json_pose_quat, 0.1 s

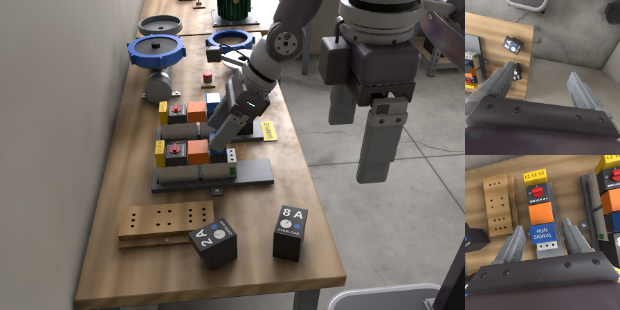R 508 -117 113, 57 1 -82, 0 -100 -1, 65. L 364 198 313, -1 0 -100, -1 100 0, 94. Base. Camera 522 557 590, -5 -78 -62, -100 8 -3
{"right": {"position": [0.508, -0.117, 0.113], "rotation": [0.006, -0.954, 0.002, -0.299], "gripper": 0.065}, "left": {"position": [0.364, 0.198, 0.313], "rotation": [0.004, 0.003, -1.000, 0.000], "gripper": 0.094}, "base": [0.000, 0.000, 0.000]}

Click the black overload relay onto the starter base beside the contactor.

{"right": {"position": [0.508, -0.121, 0.135], "rotation": [0.006, -0.956, 0.002, -0.294]}, "left": {"position": [0.365, 0.191, 0.300], "rotation": [0.018, 0.038, -0.999, 0.008]}}
